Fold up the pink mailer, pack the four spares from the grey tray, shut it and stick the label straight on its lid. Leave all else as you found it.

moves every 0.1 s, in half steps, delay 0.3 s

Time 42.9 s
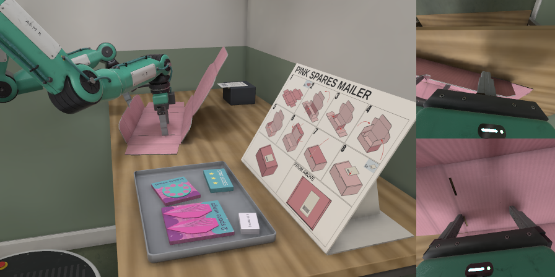C522 R466614549509600500493500600110e424558464 L427609599538592491496511599000e327577563

L499502511502500501500
hold
hold
hold
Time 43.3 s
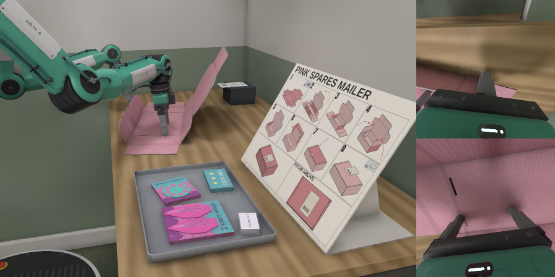C522 R466614549509600500493500600110e424558464 L427612609535593492497509600000e328577568

hold
L528488504497500505500
L556476506494502508500
L566472497492502509500
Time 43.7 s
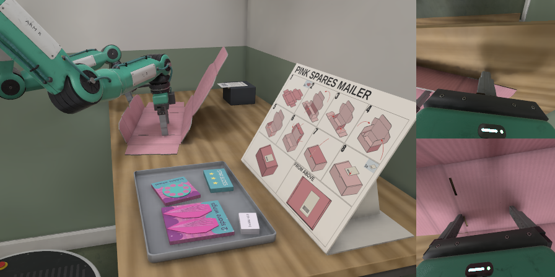C522 R466614549509600500493500600110e424558464 L427612609535594493497509600000e328577568

L561474480493502511500
L552474459491502511500
L542478444489502512500
L522488433490502509500e538500474
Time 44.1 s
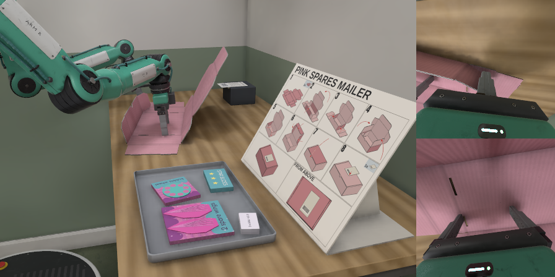C522 R466614549509600500493500600110e424558464 L438608609529595488497513599000e340576573

L503496428492502509500e516504462
L488504431
L475510443499500504500
L466516458499500504500
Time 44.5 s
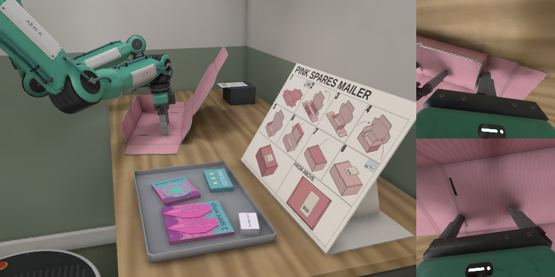C522 R466614549509600500493500600110e424558464 L445604595520596481498520598000e352576569

L474512475
L505498511
L538484549501500496500
L537484575502500493500
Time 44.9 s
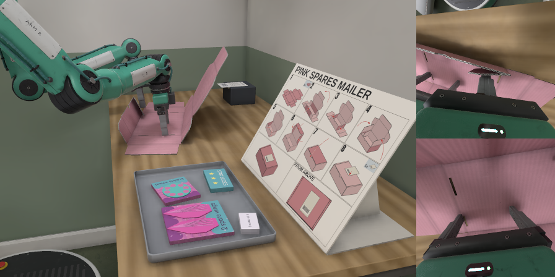C522 R466614549509600500493500600110e424558464 L439607585517596480497521598000e346577563

L521492585504498493519
L523500585505492494500
L535502581502488499540
L546504576501486504500
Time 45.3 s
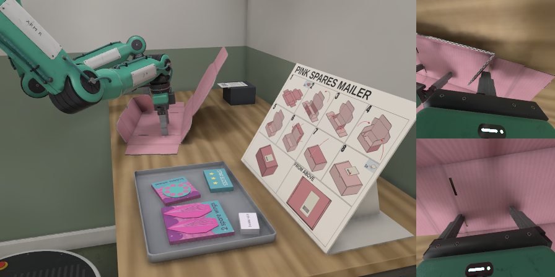C522 R466614549509600500493500600110e424558464 L446604600521596482497519598000e352576573

L553506574501486504521
L558506568499486502500e570472531
L563506563498484501520
L571508554499484498500
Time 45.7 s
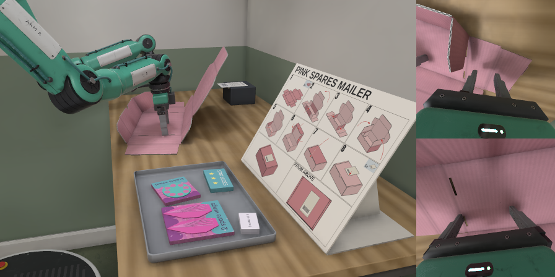C522 R466614549509600500493500600110e424558464 L455606617522596484487519597060e364571582

L577508548499486496510
L581510534498488499500
L581512520499492504500
L574510495501498510500
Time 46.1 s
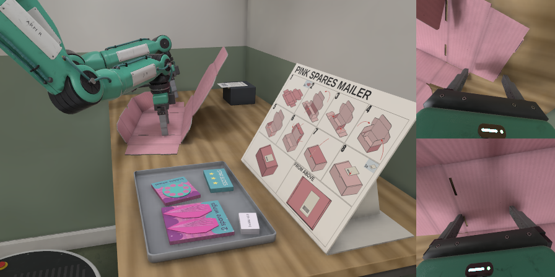C522 R466614549509600500493500600110e424558464 L471608630524596485477521595090e380563589

L557508468502500512500
L535506437
L514502423
L503500447
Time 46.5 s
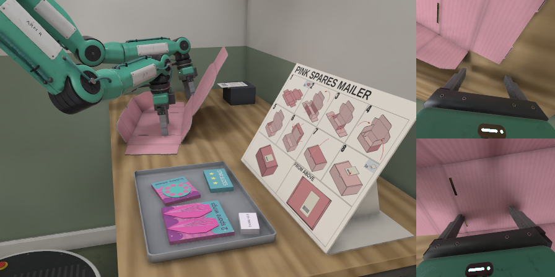C522 R466614549509600500493500600110e424558464 L487611630518597484472520594090e397551592

hold
hold
hold
L499498498
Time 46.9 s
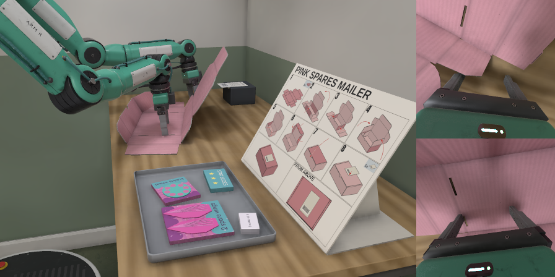C522 R466614549509600500493500600110e424558464 L488611620518597485472519594090e396554586

Re523490487
Re548474477
Re554466479
Re553462482
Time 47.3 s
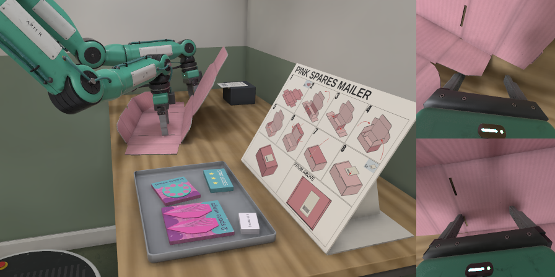C522 R466614549509600500493500600110e426557463 L488611620518597485472520594090e396555586

R494524493e550460487
Re548456492
Re543454498
Re540452502
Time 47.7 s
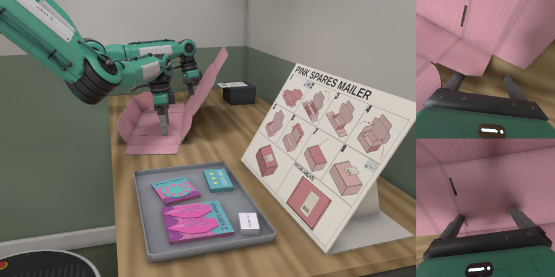C522 R466614549509600500493500600110e439548460 L489611620518597485472520594090e396555586

Re538448507
R493524492e533448511
Re527452515
hold
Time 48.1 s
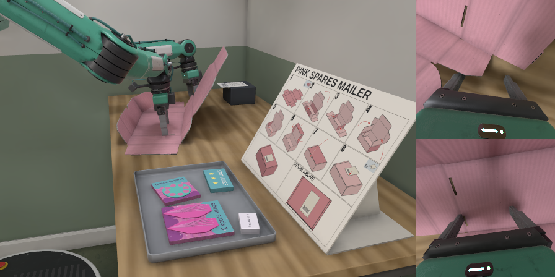C522 R466614549509600500493500600110e449535460 L488611620518597485472520594090e396555586

R493526492e499498504
hold
hold
L474482504500502500497
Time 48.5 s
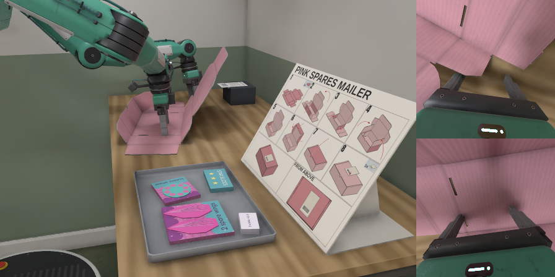C522 R466614549509600500493500600110e454527462 L488611620518597485472520594090e396554586

L447466505499504498489
L440464489498508494500
L444470467498510492480
L449478448498512492500
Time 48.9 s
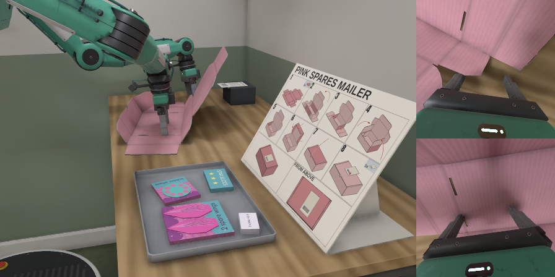C522 R466614549509600500493500600110e454527462 L483607620518597485473520594079e391558585

L454484443498512492481
L468492434498514494500
L483496430498514499483e483518463
L501502427500514500500e497510463
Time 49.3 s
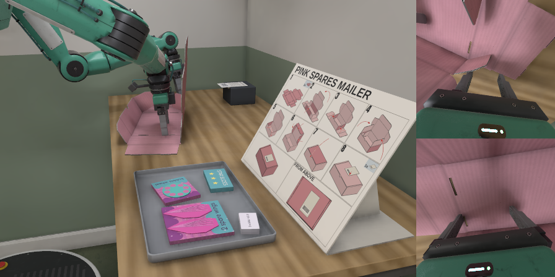C522 R466614549509600500493500600110e454527462 L472602611523596482483522596040e378567579

L516510426502514499488
L522516435502512499500
L526518446502510499490
L527518458
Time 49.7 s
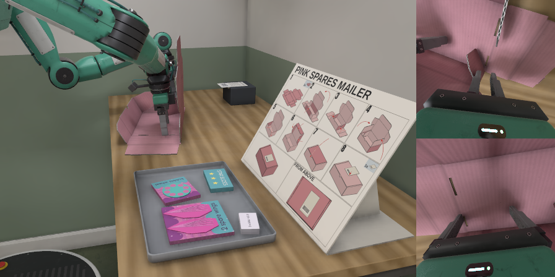C522 R466614549509600500493500600110e454527462 L470602598523595480492522597012e375570573

L523514472501500502520
L495494510
L466476548498496499528
L463476572496490499500
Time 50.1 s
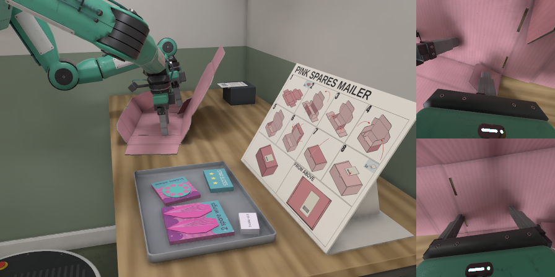C522 R466614549509600500493500600110e454527462 L476606586521596480497521598012e378569568

R493522492 L474484579496486501522
R494504493 L485492584498484501500
R492486502 L485498582502490501463
R487476533499500504500 L463502557515524502500
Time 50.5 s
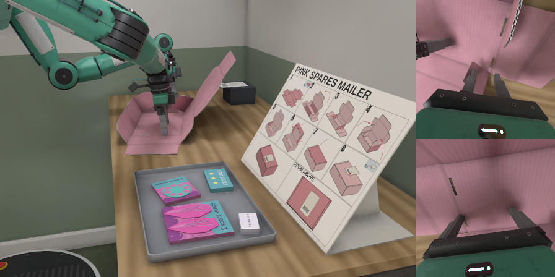C522 R466614549509600501493500600110e454527462 L470602600523595479491523597060e375570574

R482476564500502508500 L438502531528560502460e452502550
R478488580498506509500 L429506521528576504472e441502553
R481498583498506509500 L430510519525582505500e439494560
R486510565500504506500 L435510520520582504500e442488563
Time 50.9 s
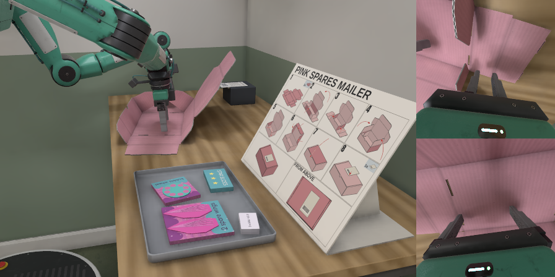C522 R464611556506600500494500600110e452526468 L462603614519597486508513599009e369569584

R491520540501502504500 L437510519514584504500e444482565
R497526518 L439510518512584505500e446478564
R499528502 L439508520512584505500e448474564
R499522496 L439508520510584505500
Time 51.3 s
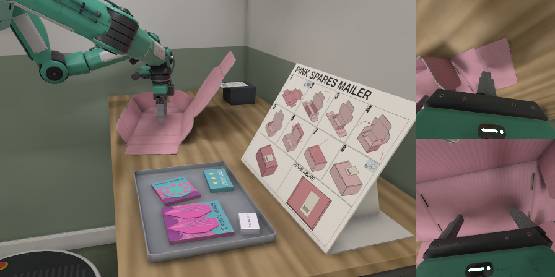C522 R461613571500600499498501600110e442527486 L448605619509599492566500575000e354567598

L442514522510580505500
L458532519508562506500
L474544512505540503500
L489540503502518501500
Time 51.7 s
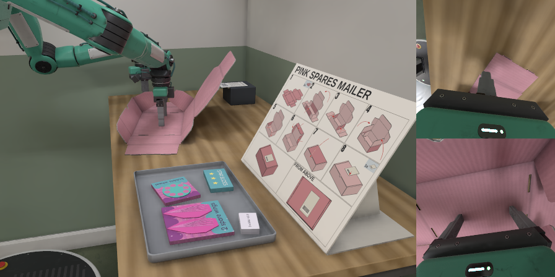C522 R461614572500600500497500600109e440527488 L434607623502600498598499521000e342560612

L498526501
L502514499500500500500
hold
hold
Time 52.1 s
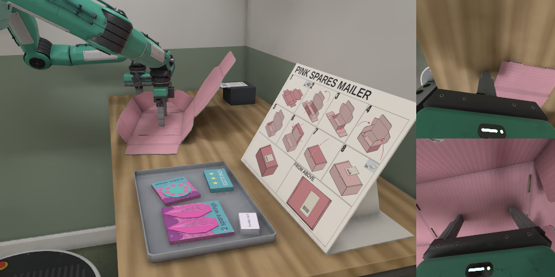C522 R461614572500600500497500600109e440527488 L430615625500600500600500503000e338559614

R498524494 L509502503
L518498505
L525498505
L525496501
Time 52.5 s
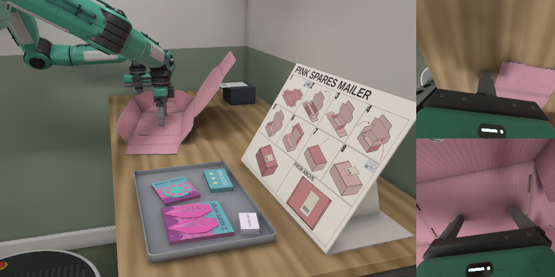C522 R461614572500600500497500600109e440527488 L431615625499600500600501502000e339559614

L516492499e515504493
L506484498499500498500
L505472496500500494500
L507464494501500489500
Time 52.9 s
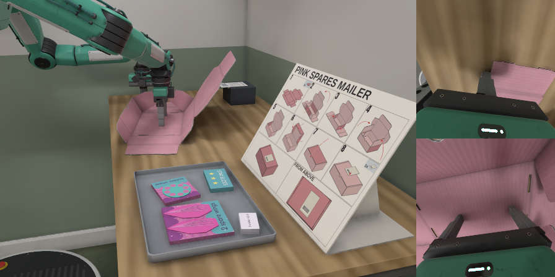C522 R461614572500600500498500600109e440527488 L435615626499600500600501503000e343559614

L507456488499500482500
L506448479494500473500
R496526495500500500500 L508444470492500467500
L508446464492498465500e450512480
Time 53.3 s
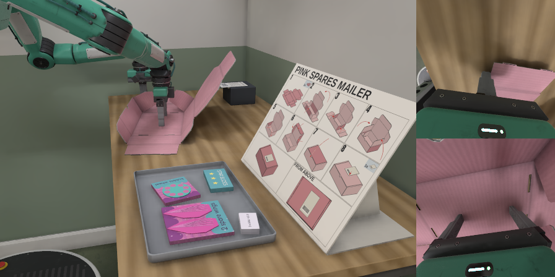C522 R461614572500600500498500600109e440527488 L435608625507600500600493502000e340559615

L508450458492498467500e454516472
L508454452495498470500
L509460447496498474500
L509468445497498476500
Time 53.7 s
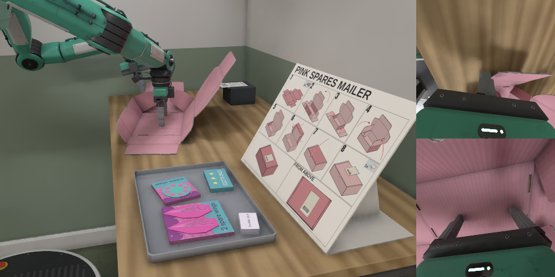C522 R461614573501600500498500600109e440527488 L436597618530595495595470504000e329561611

L508472443498498478500
L508476443499498482500e482518461
L508484464
L507490488498500494500
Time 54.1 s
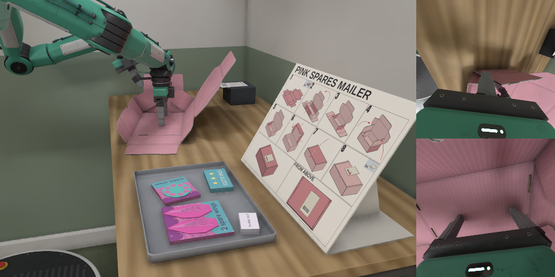C522 R462614573501600500498500600109e440527488 L436590606546589494589455506000e321563605

hold
hold
L499498519501500502500
L496506541500500506500
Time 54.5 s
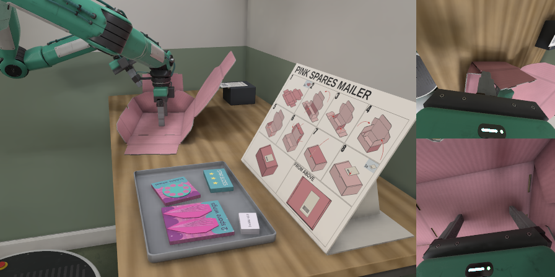C522 R462614573501600500498500600109e440527488 L437589601549587493587451506000e320565602

L490514549498500509500
R495518491501498502477 L483518547500500513500e502486522
R493484483500498500500 L477520542501502516500e505486524
R491444471501500498462 L474516531500502521510e509486524
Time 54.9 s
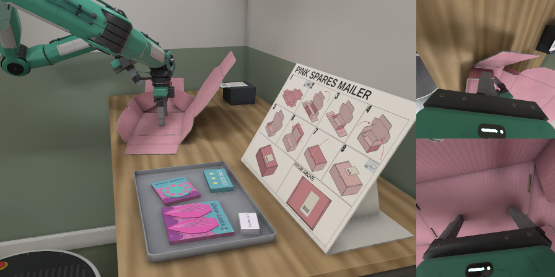C522 R462614573501600500498500600109e440527488 L435591609545589493589455506000e321562606

R490416453505500494500 L487484483502502522508
R485418429504500493486e567468409 L503454434505502524522
R482426418506500492500e559468405 L520454415507500523500
R476434420506502492487e545474413 L537468416506500521537
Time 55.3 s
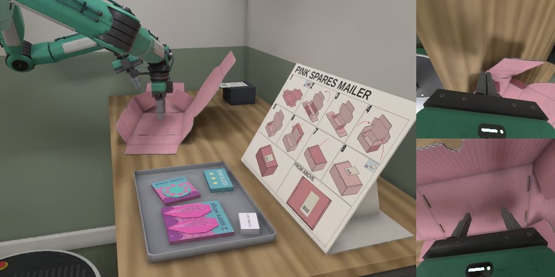C522 R460604568503600501498499600071e449524477 L432593614531595493595469505006e324560611

R466446422503502491500e533480421 L551484420504502520500
R456458421502500493486e524486428 L560494421504502520526e616504482
R445474421503500495500e515496433 L562504423503500518500e611482502
R434486420502500493487e508502437 L558516428505500515527e601472509
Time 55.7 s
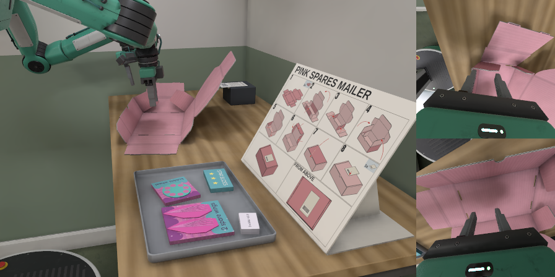C522 R456591552509599505499495600044e458519461 L438586598517598497599483503046e338562610

R428494419502500493500e504508444 L546540438503500511500e574486490
R425500422503502495491e499514448 L536562447500500506520
R427516432502502491500e491524463 L527580458499500504500
R433534445500500487495e486532481 L520590469499500502500
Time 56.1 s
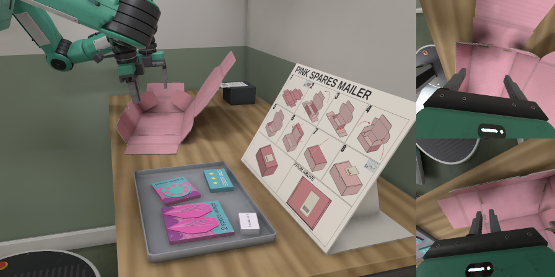C522 R441586534515599508499492600017e462518443 L452591580502600501600498502093e365559608

R452558464500502485500e479542498 L510582484
R471578480501502481500e474546510 L500568494
R500590492501502481500e476540511 L498550501
R522586498499502484500e480534508 L498536501
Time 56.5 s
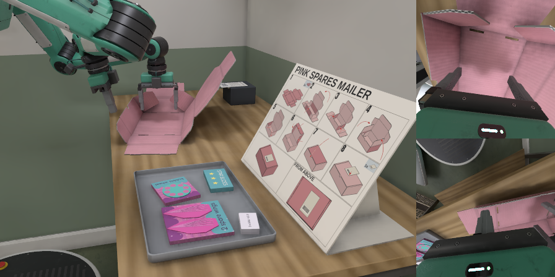C522 R428594522524597509499491600000e459525438 L457609574499600500600501502110e369562601

R518552499e489520503 L498522499
R508516500501500498500
hold
hold
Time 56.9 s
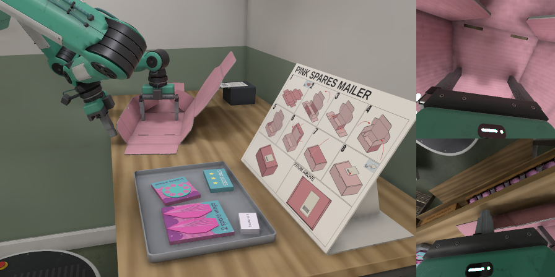C522 R430611521535593508499492600000e455533440 L457615574499600500600501502110e368563599

hold
hold
hold
R502500501
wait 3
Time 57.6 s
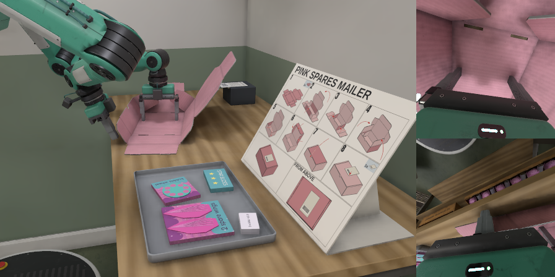C522 R430611521535593508499491600000e455533440 L457615574499600500600501502110e368563599

R528486496502500501500
R555472496505500503500
R561468509506498507500e524460474
R556472525509498508500e519464488
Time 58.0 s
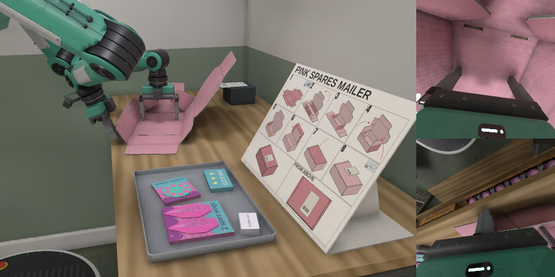C522 R433610521535593509499491600000e456532438 L457615574499600500600501502110e368563599

R547474544509500510500e513476500
R534480557510498512500e507486517
R516488568509498510500e502496533
R500496571507498508500e495506545
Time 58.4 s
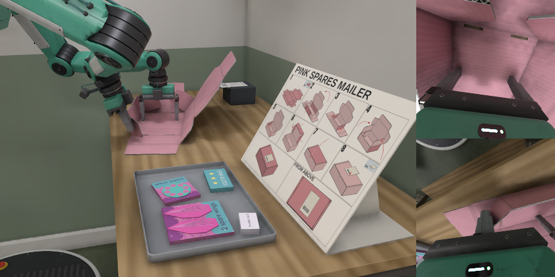C522 R445604526529594515499485599000e459525435 L457615574499600500600501502110e368563599

R482506564504498507500e488514552
R472512554e485516548
R468516539501500502500e485518540
R473512521501500502500
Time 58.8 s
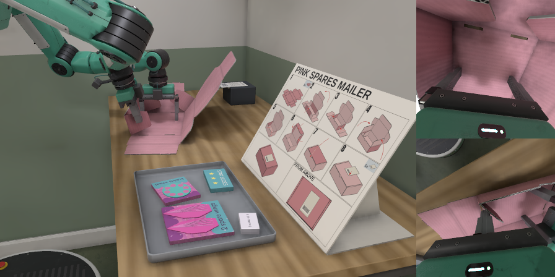C522 R446603540522595520499480598000e459525445 L457615574499600500600501502110e368563599

R506496486502500499500
R541480450501500496500
R540482423498502492500e522474433
R524494411494504493520e515478433
